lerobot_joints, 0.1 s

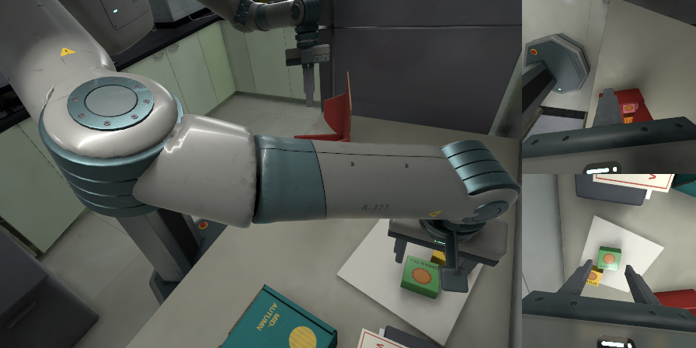R joints 58 44 -76 59 87 -63 -56, 699 -409 95, 10 22 -97, -91 40 0, 74. L joints 34 37 -51 107 61 -86 -43, 512 147 130, -3 -31 -95, 100 -9 0, 0. Torso joints 914. Base. Camera 524 -706 585, -19 74 -65, 98 10 -18
{"right_j1.pos": 58.5, "right_j2.pos": 44.0, "right_j3.pos": -75.9, "right_j4.pos": 58.9, "right_j5.pos": 87.1, "right_j6.pos": -62.9, "right_j7.pos": -56.4, "right_grip.pos": 58, "left_j1.pos": 34.0, "left_j2.pos": 36.7, "left_j3.pos": -51.1, "left_j4.pos": 107.2, "left_j5.pos": 61.3, "left_j6.pos": -86.2, "left_j7.pos": -42.7, "left_grip.pos": 0, "t1.pos": 914.4, "forward.pos": 0.0, "left.pos": 0.0, "turn_left.pos": 0.0}

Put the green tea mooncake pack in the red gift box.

{"right_j1.pos": 55.7, "right_j2.pos": 38.6, "right_j3.pos": -75.2, "right_j4.pos": 49.8, "right_j5.pos": 87.3, "right_j6.pos": -60.0, "right_j7.pos": -61.2, "right_grip.pos": 58, "left_j1.pos": 34.0, "left_j2.pos": 36.6, "left_j3.pos": -51.1, "left_j4.pos": 107.1, "left_j5.pos": 61.3, "left_j6.pos": -86.2, "left_j7.pos": -42.7, "left_grip.pos": 1, "t1.pos": 914.4, "forward.pos": -0.1, "left.pos": 0.0, "turn_left.pos": 0.0}
